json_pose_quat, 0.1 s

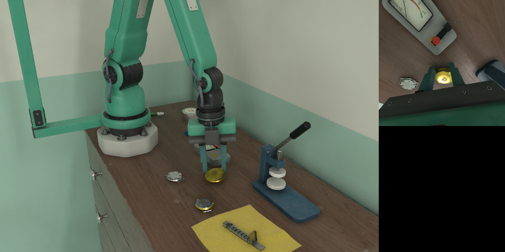R 265 138 23, 9 5 -99, 50 86 9, 35. Camera 912 -258 465, -82 41 -40, 45 89 0
{"arm": {"position": [0.265, 0.138, 0.023], "rotation": [0.037, 0.260, 0.964, 0.034], "gripper": 0.035}}

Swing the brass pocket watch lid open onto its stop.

{"arm": {"position": [0.268, 0.135, 0.028], "rotation": [0.023, 0.261, 0.965, 0.021]}}
